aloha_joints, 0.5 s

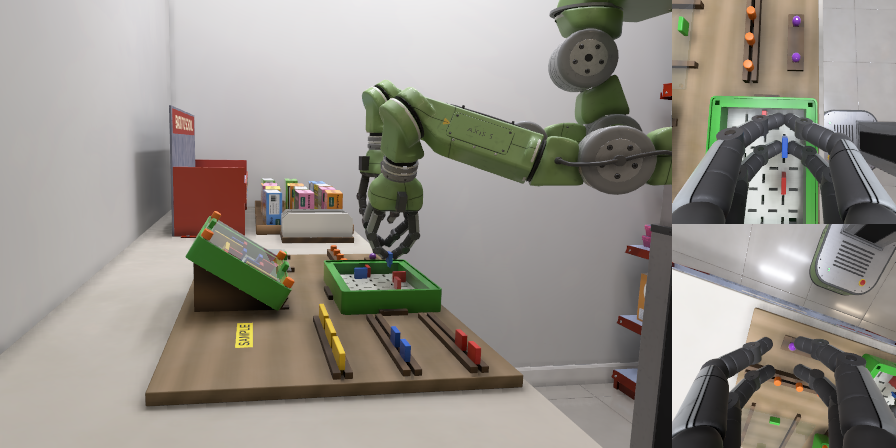R joints 20 -23 97 40 119 149 -10, 460 -335 114, 0 0 -100, -34 94 0, 23, tips 18 -20 147, 18 19 146, -18 19 147, -18 -19 147. L joints -26 -4 75 37 62 -118 70, 497 -111 90, 0 -42 -91, -100 1 0, 0, tips 18 6 146, 18 -7 146, -18 -8 147, -18 11 147. Torso joints 742. Base. Camera 749 857 277, -16 -98 -15, -99 16 2
[-0.453, -0.064, 1.306, 0.638, 1.083, -2.059, 1.220, 0.00, 0.018, 0.006, 0.146, 0.018, -0.007, 0.146, -0.018, -0.008, 0.147, -0.018, 0.011, 0.147, 0.347, -0.399, 1.684, 0.690, 2.083, 2.592, -0.180, 0.18, 0.018, -0.020, 0.147, 0.018, 0.019, 0.146, -0.018, 0.019, 0.147, -0.018, -0.019, 0.147, 0.742, 0.000, 0.000, 0.000]

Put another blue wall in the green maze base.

[-0.460, -0.067, 1.278, 0.647, 1.062, -2.019, 1.196, 0.00, 0.018, 0.004, 0.145, 0.018, -0.003, 0.144, -0.018, -0.003, 0.144, -0.018, 0.006, 0.145, 0.347, -0.399, 1.684, 0.690, 2.083, 2.592, -0.180, 0.19, 0.018, -0.020, 0.147, 0.018, 0.020, 0.146, -0.018, 0.020, 0.146, -0.018, -0.020, 0.146, 0.742, 0.000, 0.000, 0.000]
